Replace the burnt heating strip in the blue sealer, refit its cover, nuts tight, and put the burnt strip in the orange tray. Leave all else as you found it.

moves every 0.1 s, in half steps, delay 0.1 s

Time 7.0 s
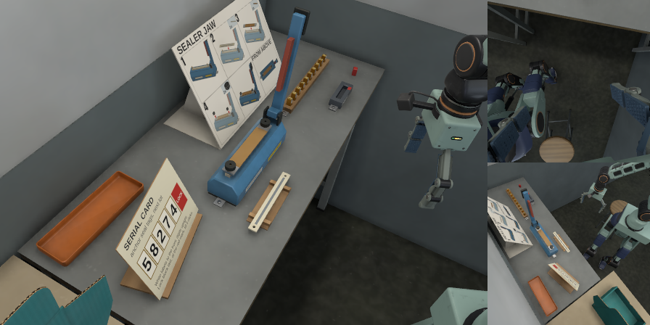C546 R599657392500600500507500600138e610533323

hold
B501498500
B503495500
B505489500
B508483500
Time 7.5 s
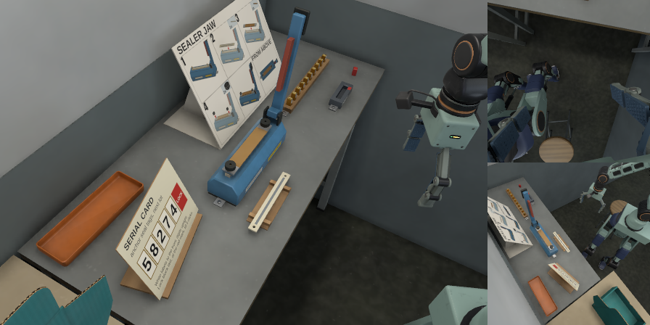C546 R599656393499600500507500600138e609533324

B511478500
B514474500
B515471500
B516469500
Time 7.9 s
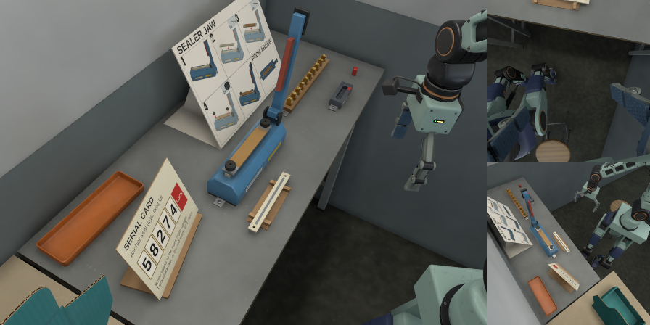C546 R594656404499600500507500600138e606533333

B517467501
B518464501
B518464500
B518464500
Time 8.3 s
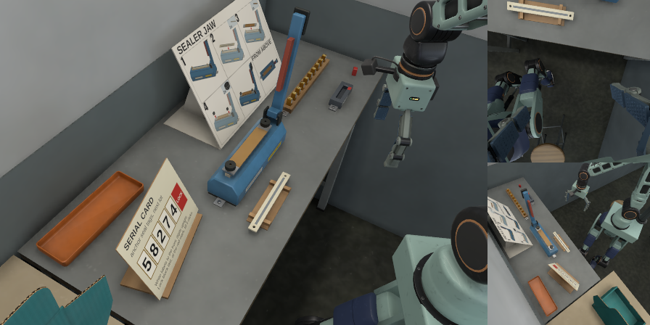C546 R588657420500600500507500600138e599533348

B517466500
B516468500
B515471500
B513475500
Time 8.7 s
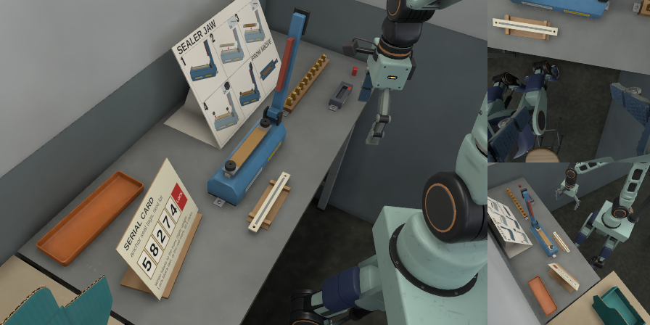C546 R582657435500600500507500600138e593533364

B510480500
B508484500
B505490500
B503495500
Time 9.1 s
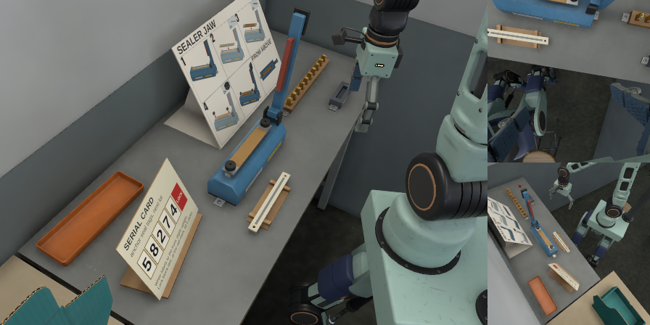C546 R578657444500600500507500600138e589533374

hold
hold
hold
hold
R496488500
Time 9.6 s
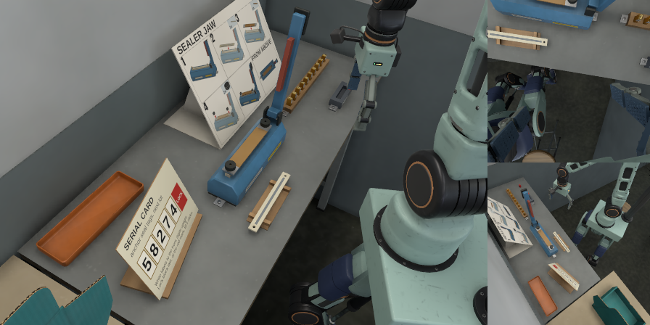C546 R578657444500600500507500600138e588533375

R486480496500502500485
R458492489501508498500
R429512479501512498471
R412524477500516500500
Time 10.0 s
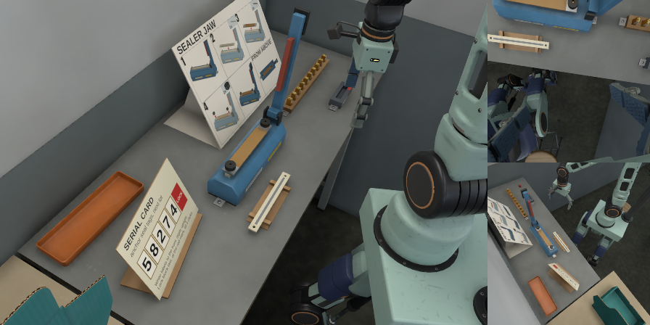C546 R573654443500600500510500599133e588533373

R410526476499516502473
R410526476499516502500
R407526474500516500479
R406526475500516500500
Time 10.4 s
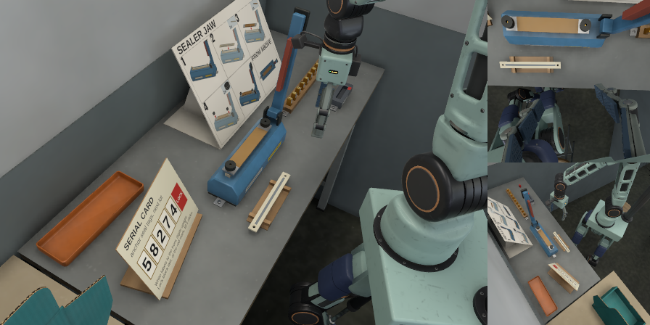C546 R554660437500600500522500598095e583534376

R407524476501516503477
R409524477501516503500
R408524475499516502478
R407526474499516502500
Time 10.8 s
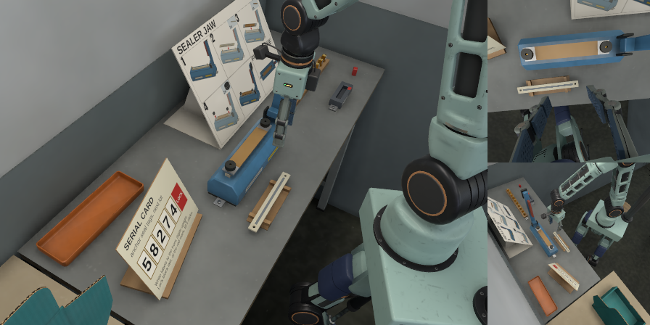C546 R534665431501600500534499594066e576536382

R410524476501516503480
R414524478501516503500
R426524480501514503491
R448526486
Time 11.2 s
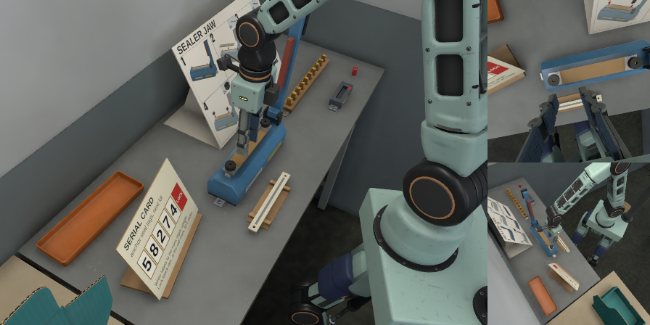C546 R514671425501600500545500589040e565540387

R476524493500504500500
R494516499
hold
hold
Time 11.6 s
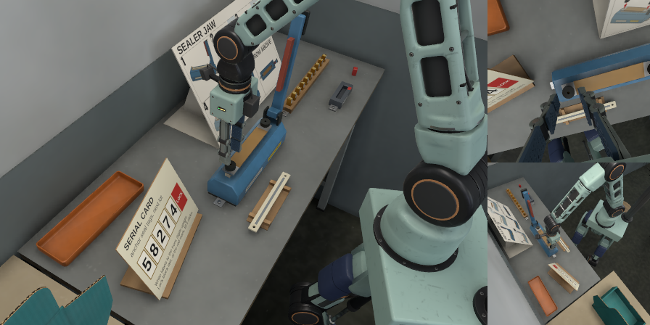C546 R507676423501600500549500587038e558543389

hold
R501510498
R502522497
R502530497
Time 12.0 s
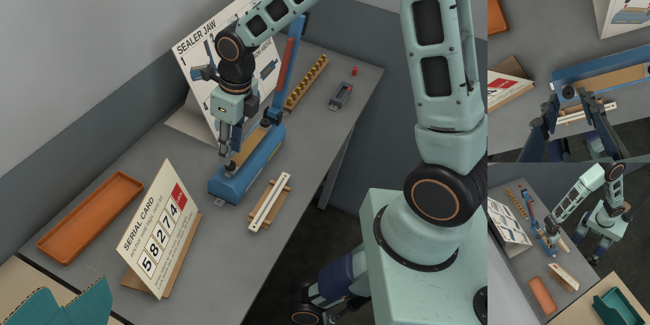C546 R507676423500600500549500587038e558544389

R502530497
R501526498e495510516
R500520500e498508515
R500510500e498504508
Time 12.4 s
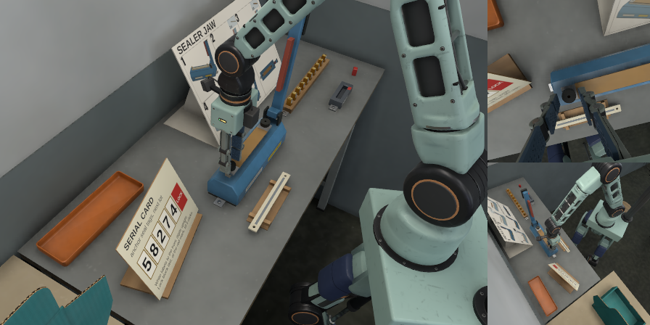C546 R507683422501600500549500587038e556546392

hold
hold
R500500500499500502480
hold
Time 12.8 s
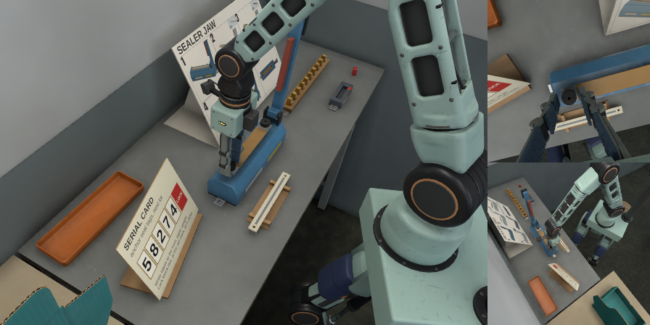C546 R507684422501600500549500587038e555547393

hold
hold
hold
hold
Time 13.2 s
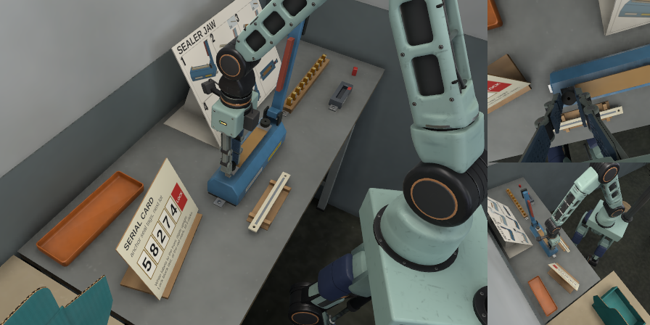C546 R507684423500600500549500587025e556546393

hold
R500500500500498500490
hold
hold
hold
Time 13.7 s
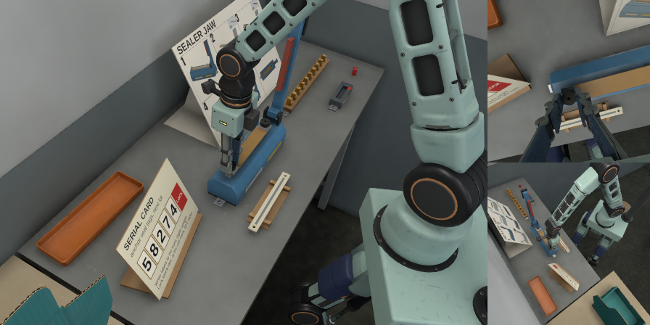C546 R507684423500600500549500587025e556546393

hold
R500500500500460500500
R500500500500420500500
R500500500500406500500
R500500500500402500500
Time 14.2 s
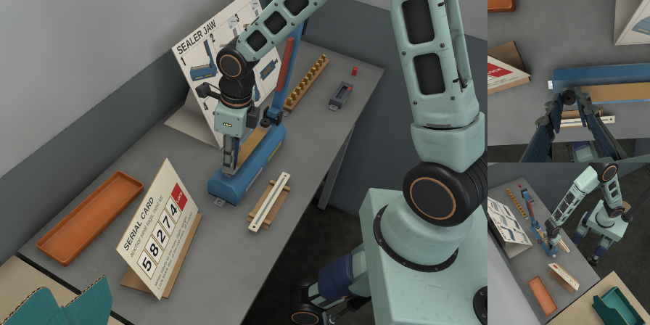C546 R507684423500600500521500598025e557547395

R500502500500404500500
R500502500500406500500
R500502500500406500500
R500502500500404500500
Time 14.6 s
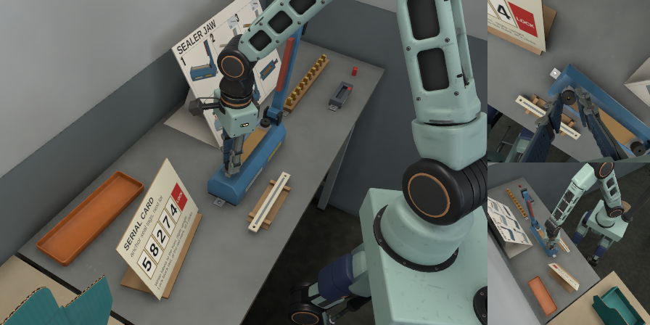C546 R507684423500600500450500587025e561548400

R500502500500404500500
R500502500498402499500
R498502499499404497500
R498502499501404498500
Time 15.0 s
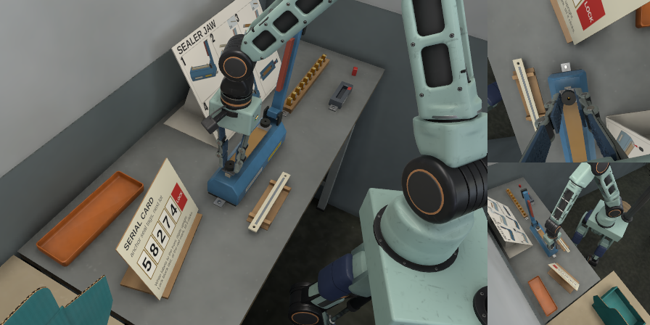C546 R507684423500600500405500531025e565549405

R498502499498404499500
R498502499498412499500
R498502499498444499500e515512522
hold
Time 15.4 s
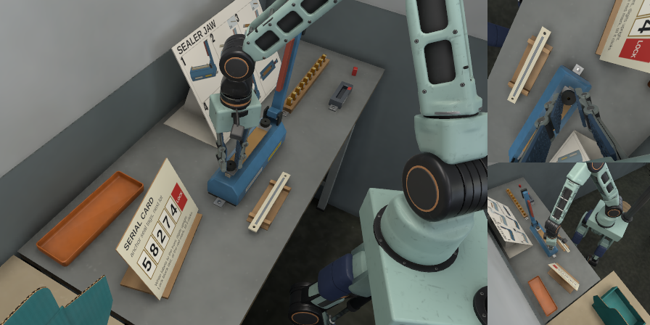C546 R507684423500600500408500461025e569552411

R498502499500498500500
hold
R498502499500500500510
R498502499500502500509
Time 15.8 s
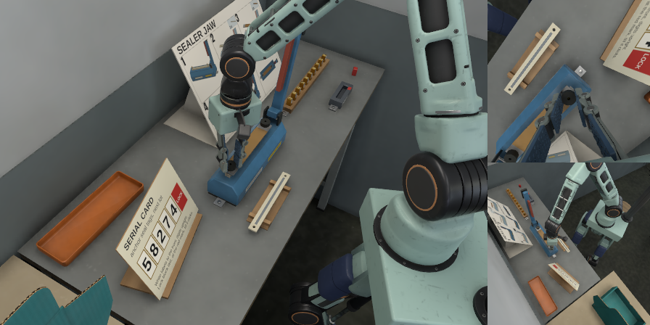C546 R508684423500600500412500453025e570552412

R500502500500510500500
R502500501500546500500
R500500500500586500500
R500500500500604500500
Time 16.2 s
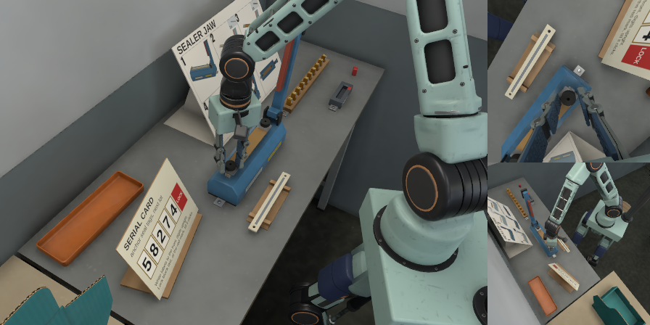C546 R507684422500600500406500467034e568552411

R500498500502606501500
R500498500502606501500
R500500500500608500500
R500500500500608500500
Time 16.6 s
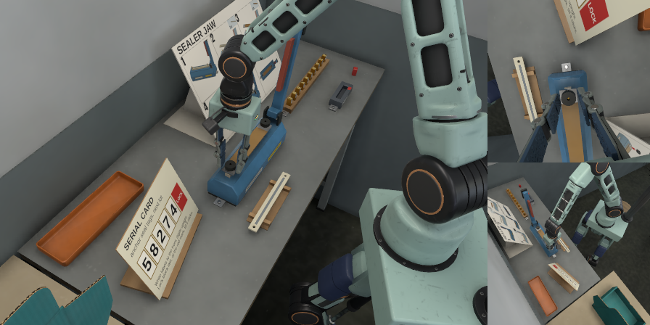C546 R507684422500600500411500545034e564549404

R499500502500606500500
R500500500500606500500
R500500500500606500500
R500498500500608500500e484494479
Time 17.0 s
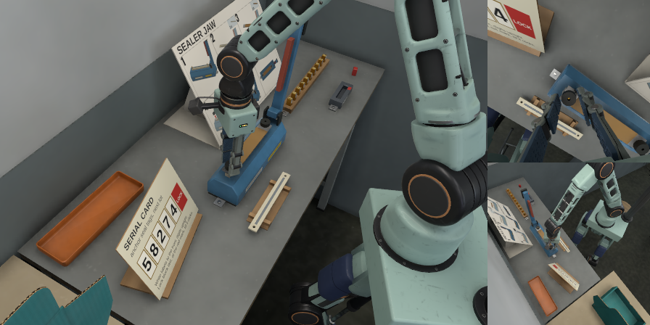C546 R507684423500600500472500596034e559547398

R500498500500606500500
R500500500500606500500
R500502500501606498500
R500500500501606498500
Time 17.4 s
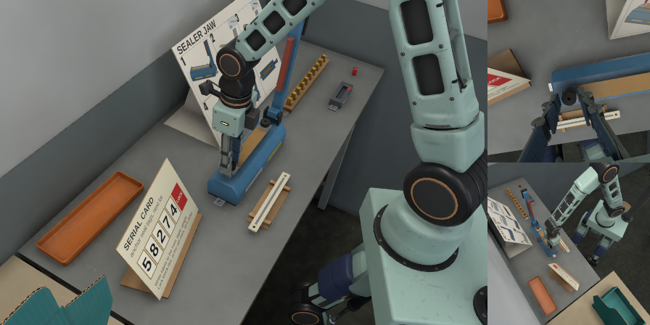C546 R507684423500600499551501586034e555546393

R500500500502606501500
R500500500502606501500
R501500498500606500500
R500500500500606500500
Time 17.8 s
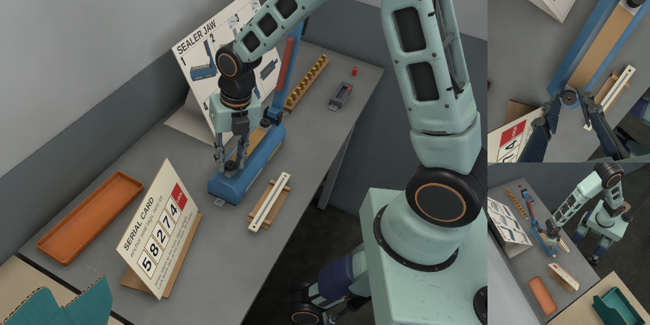C546 R507684423500600500598500522034e550546387

R500500500502608501500e486502480
R500500500502608501500
R502500501500604500500
R500500500500606500500
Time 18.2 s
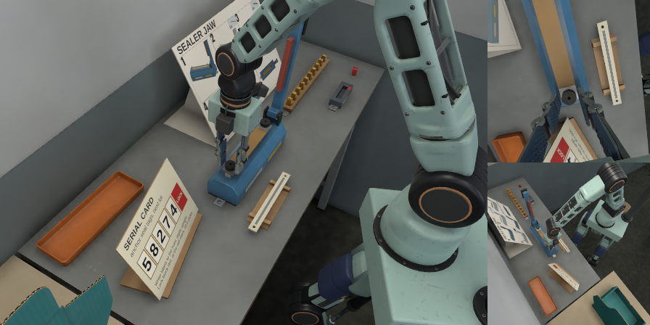C546 R507684423500600500583500444034e547547382

R500500500500606500500
R500500500500608500500
R500500500502600501484
R500500500502560501500
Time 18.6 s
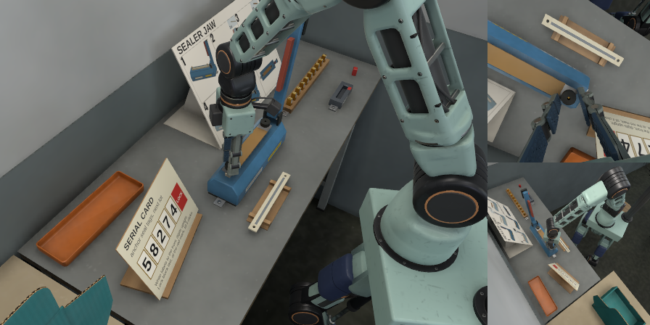C546 R507684423500600500516500401034e542548377

R500500500500512500500
R500500500499458497500
R501500498501412498500
R501500498500394500500
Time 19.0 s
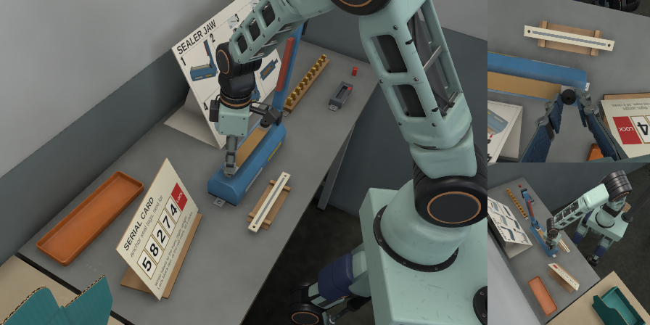C546 R507684423500600500503500400025e541548375

R502500501498392499490
R502500501498394499500
R502500501498392499500
R500500500498394499500
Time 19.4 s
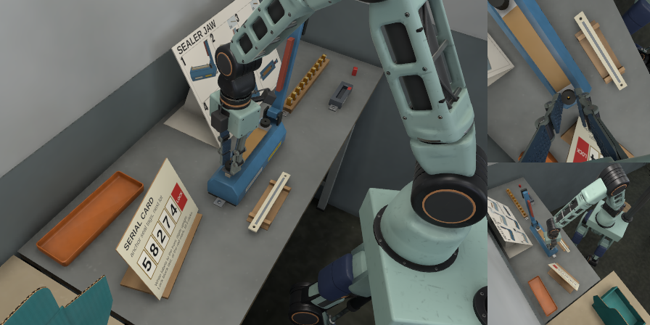C546 R507684422500600501575501433025e546547380

R500500500498392499500
R499500502498394499500e521500531
R499500502499392497500
R499500502499394497500
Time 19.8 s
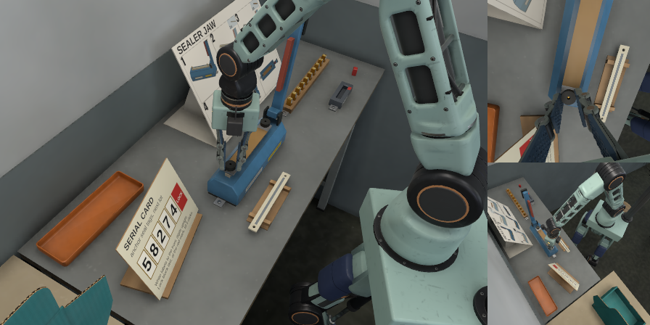C546 R507684422499600500600501508025e550546386

R499500502499394497500
R499500502500394500500
R497500501500394500500
R497500501500392500500
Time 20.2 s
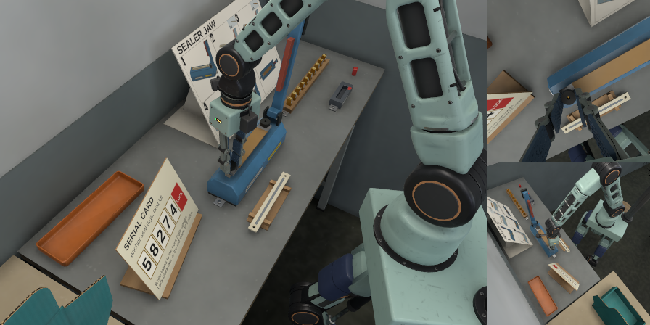C546 R508684422500600500563500578025e554546391

R497500501500394500500
R498500499500394500500e522504529
R498500499500392500500
R498500499498394499500
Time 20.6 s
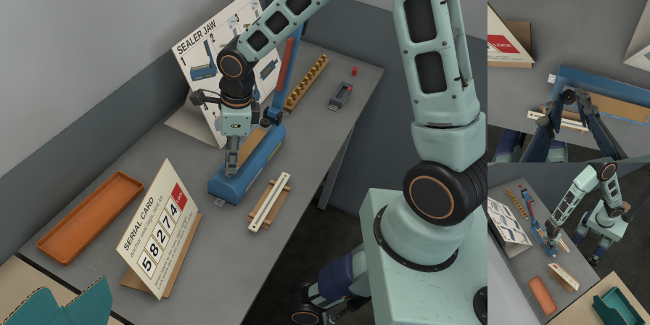C546 R508684423500600500485500599025e559547397

R498500499498392499500
R498500499498394499500
R498500499498394499500
R498500499498392499500
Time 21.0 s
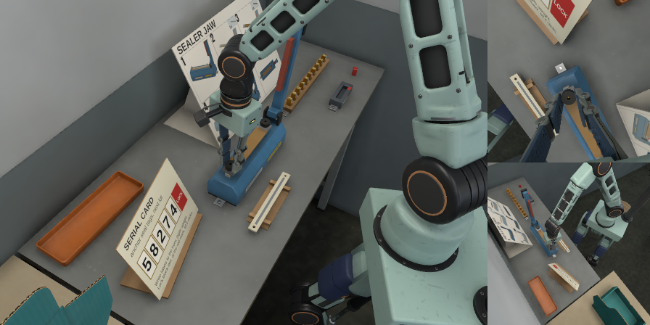C546 R508684423500600501418500558025e563548403

R499500497498392499500
R499500497498392499500
R499500497498402499500e523520536
R499500497498438499500
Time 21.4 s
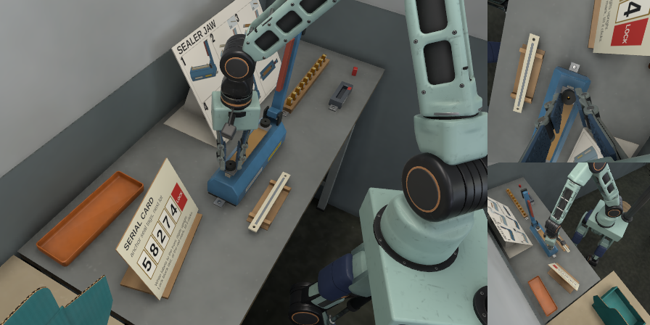C546 R507684423500600501402500479025e568550409

R499500497498478499500
hold
hold
R499500497498502499510
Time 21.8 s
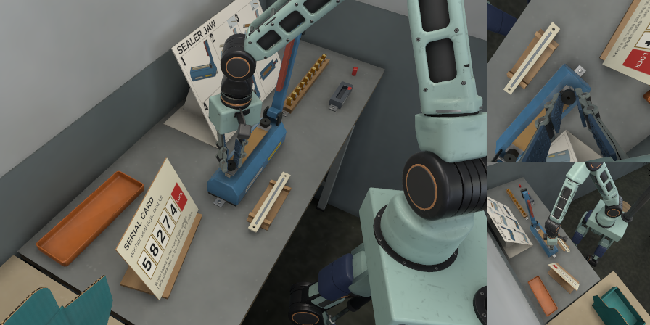C546 R507684423500600500412500453025e570552412

R499500497498510499509
R499500497500546500500
R502502501500586500500
R502500501500604500500
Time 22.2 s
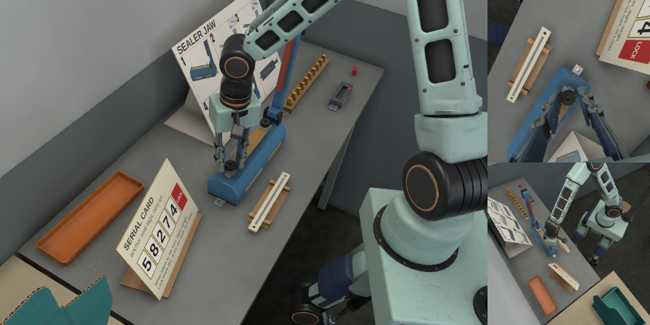C546 R507684422500600500403500476034e569552411

R500500500500606500500
R500500500500606500500
R500498500501606498500
R500498500500608500500
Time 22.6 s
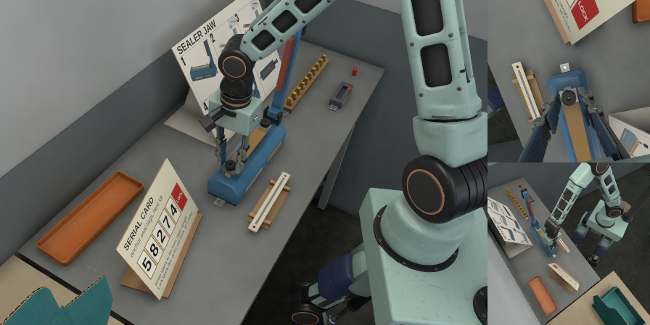C546 R507684423500600500416500555034e564549404

R500500500502606501500
R500500500500606500500
R500500500500604500500
R500500500500606500500
